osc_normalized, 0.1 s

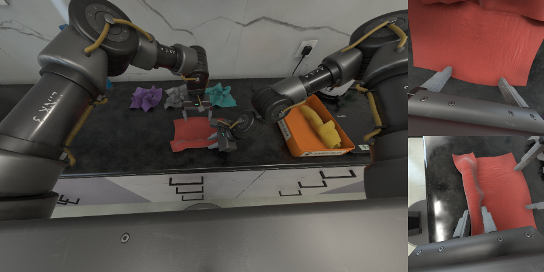R 417 -49 25, 21 53 -82, 97 0 25, 26. L 569 4 14, -4 0 -100, 4 100 0, 106. Base. Head -3 56. Camera 120 -3 520, 56 -3 -83, -5 -100 0

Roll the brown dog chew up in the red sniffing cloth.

[0.000, 0.000, 0.000, 0.000, 0.000, 0.000, 0.59, 0.000, 0.000, 0.000, 0.000, 0.000, 0.000, -0.93, 0.000, 0.000, 0.000, 0.000, 0.000]
